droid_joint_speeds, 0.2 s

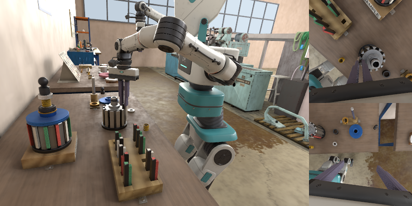R joints -8 126 36 96 -49 107 -153, 351 -368 349, 0 0 -100, 0 -100 0, 128. L joints 115 24 -110 97 -68 79 -48, 451 85 126, 0 0 -100, 91 -41 0, 12. Torso joints 342. Base. Camera 446 897 419, -16 -93 -33, -99 15 6

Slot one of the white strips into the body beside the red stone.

[0.00, 0.00, 0.00, 0.00, 0.00, 0.00, 0.00, 0.00, -0.08, 0.00, -0.05, 0.03, -0.08, -0.08, 0.02, 0.95, 0.001, 0.000, 0.000, 0.00]
